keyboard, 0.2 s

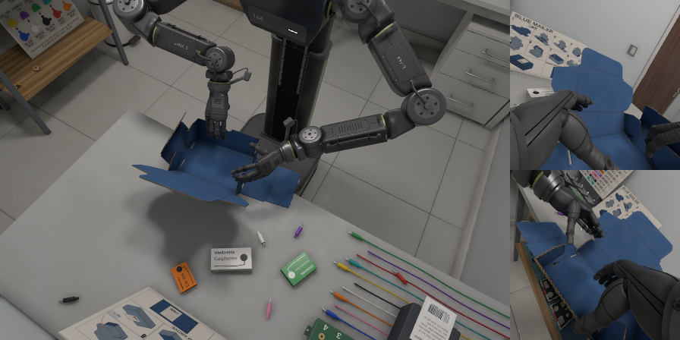R -72 836 637, 1 100 2, -10 2 -99, 71, tips 12 -2 104, 18 81 105, 3 81 105, -11 82 102, -23 81 89. L -10 828 517, -84 42 35, 42 8 91, 81, tips 13 19 99, 17 -95 102, 3 -97 101, -11 -98 98, -23 -92 83. Base. Camera 1740, 3 86 50, 100 -3 0

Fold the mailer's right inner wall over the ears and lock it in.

L> a18 r5 s2 i4 q1 j1 thumb 1 8 -6 index 0 -6 -4 middle 0 -6 -4 ring 0 -8 -6 little -2 -4 -5
